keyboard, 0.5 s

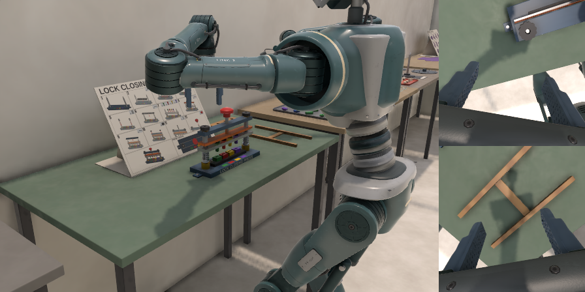R 229 320 1563, -16 99 -6, -35 0 94, 70. L -45 260 1137, 0 100 0, 94 0 35, 80. Base. Camera 502, 0 33 94, 100 0 0

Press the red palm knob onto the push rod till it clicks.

L> a23 r8 s44
